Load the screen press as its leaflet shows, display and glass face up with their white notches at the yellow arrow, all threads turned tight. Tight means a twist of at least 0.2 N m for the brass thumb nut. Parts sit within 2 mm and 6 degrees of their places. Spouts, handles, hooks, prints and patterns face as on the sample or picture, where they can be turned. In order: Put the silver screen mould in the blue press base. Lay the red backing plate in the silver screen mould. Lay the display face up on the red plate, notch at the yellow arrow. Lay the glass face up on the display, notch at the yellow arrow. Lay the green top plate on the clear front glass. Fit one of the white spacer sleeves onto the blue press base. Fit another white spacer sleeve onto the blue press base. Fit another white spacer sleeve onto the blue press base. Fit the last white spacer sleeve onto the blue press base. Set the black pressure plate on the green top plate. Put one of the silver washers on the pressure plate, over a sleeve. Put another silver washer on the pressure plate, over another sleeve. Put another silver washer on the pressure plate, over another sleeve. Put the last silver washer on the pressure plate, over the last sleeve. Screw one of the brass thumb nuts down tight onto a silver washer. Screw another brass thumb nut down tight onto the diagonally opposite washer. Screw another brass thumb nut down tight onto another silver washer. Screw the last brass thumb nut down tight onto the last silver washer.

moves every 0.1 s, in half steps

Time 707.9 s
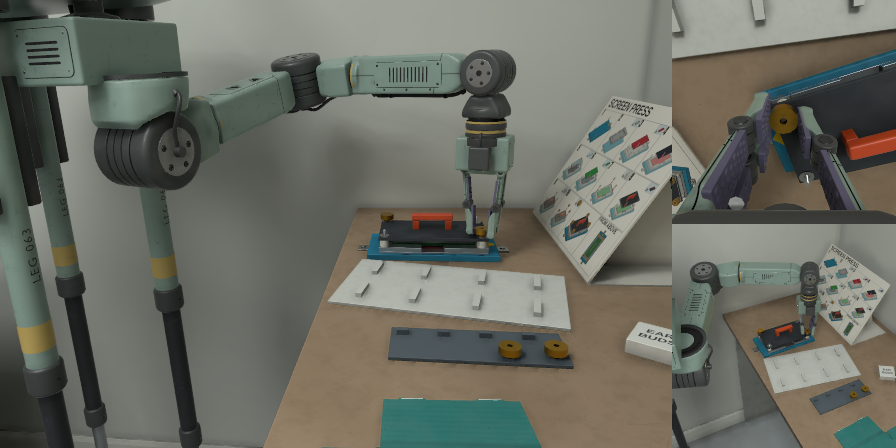C516 R560571468500600499415500552023e483512515

R501500502500598500500
R501500502500596500500
R501500502500598500500e504522502
R501500502500596500500
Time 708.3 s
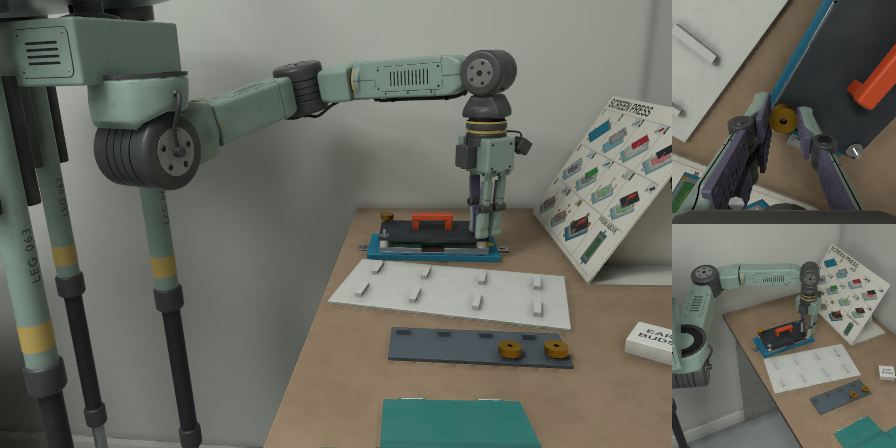C516 R560571468500600500472500596023e483516516

R503500501500596500500
R503500501499598498500
R503500501499598498500
R502500499499598498500
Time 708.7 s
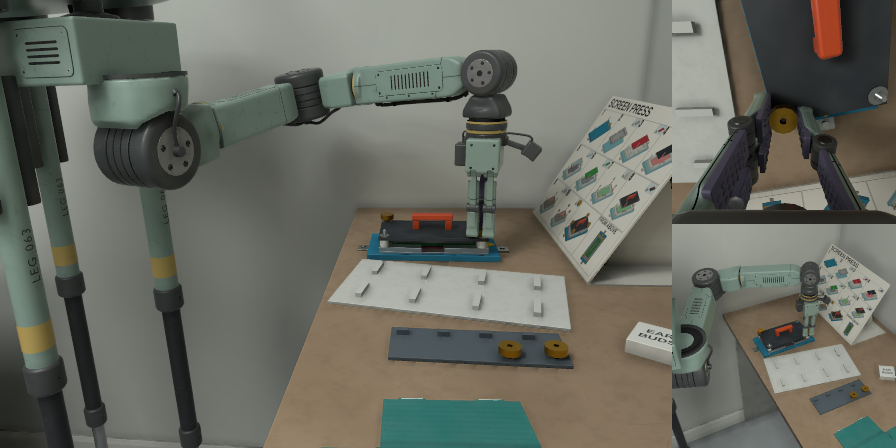C516 R560571468500600500544500590023e484519516

R502500499499596498500
R502500499500592500500
R502500499500590500500
R502500499499582498500
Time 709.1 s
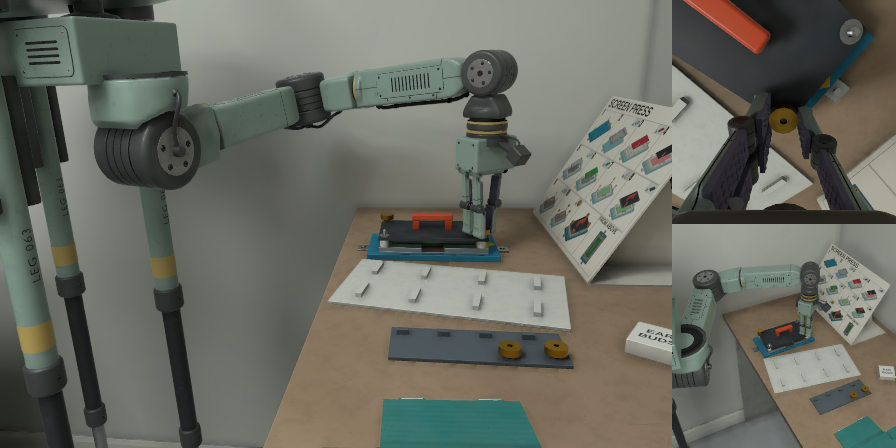C516 R560571468500600500592500540023e484520516

R502500499499572498500
R500500500500494500500
hold
hold
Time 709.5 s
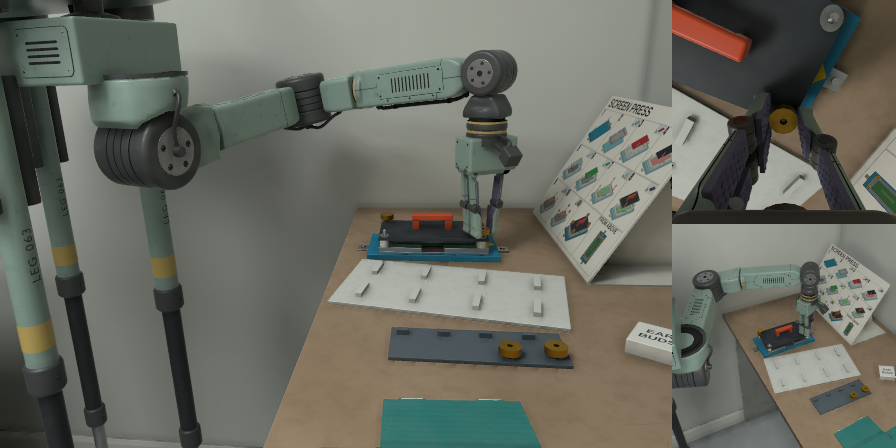C516 R560571468500600500596500529023e484520516

hold
hold
R502500499500516500500
R501500497500534500500
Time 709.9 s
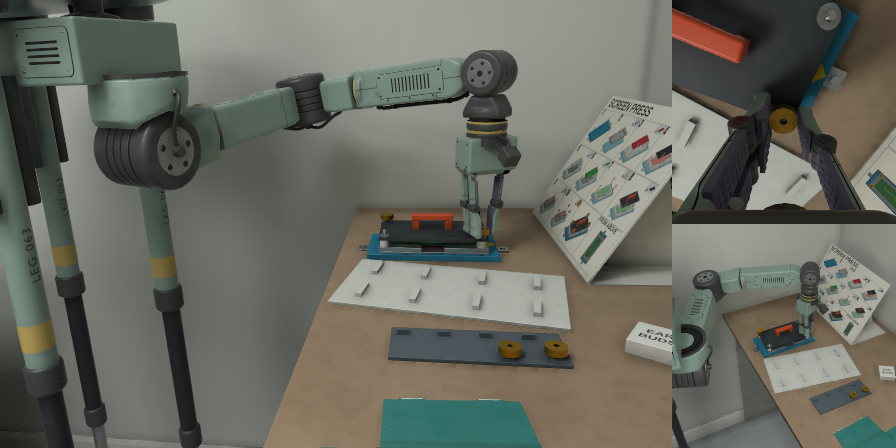C516 R560571468500600500598500522023e484521516

R501500497500544500500
R501500497500544500500
R501500497500538500500
R499500498500530500500
